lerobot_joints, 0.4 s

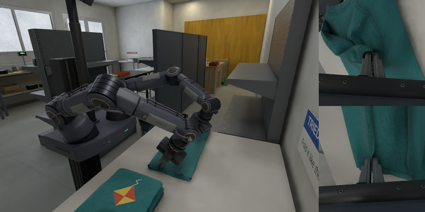R joints 0 68 19 65 -27 87 -61, 482 -95 822, -53 0 -85, 85 0 -53, 3. L joints 14 71 40 59 -63 100 -90, 538 213 833, -40 25 -88, 75 -47 -47, 3. Torso joints 502. Base. Camera 770 -631 1302, -44 83 -33, 89 46 -3
{"right_j1.pos": 0.4, "right_j2.pos": 68.4, "right_j3.pos": 18.7, "right_j4.pos": 64.7, "right_j5.pos": -27.1, "right_j6.pos": 87.2, "right_j7.pos": -60.8, "right_grip.pos": 3, "left_j1.pos": 14.0, "left_j2.pos": 71.3, "left_j3.pos": 39.5, "left_j4.pos": 59.0, "left_j5.pos": -62.5, "left_j6.pos": 99.8, "left_j7.pos": -90.5, "left_grip.pos": 3, "t1.pos": 502.4, "forward.pos": 0.0, "left.pos": 0.0, "turn_left.pos": 0.0}

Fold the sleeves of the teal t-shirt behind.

{"right_j1.pos": 0.4, "right_j2.pos": 68.0, "right_j3.pos": 18.7, "right_j4.pos": 64.8, "right_j5.pos": -27.0, "right_j6.pos": 87.5, "right_j7.pos": -60.8, "right_grip.pos": 14, "left_j1.pos": 13.9, "left_j2.pos": 71.1, "left_j3.pos": 39.6, "left_j4.pos": 58.9, "left_j5.pos": -62.3, "left_j6.pos": 100.1, "left_j7.pos": -90.6, "left_grip.pos": 16, "t1.pos": 502.3, "forward.pos": 0.1, "left.pos": 0.1, "turn_left.pos": 0.0}
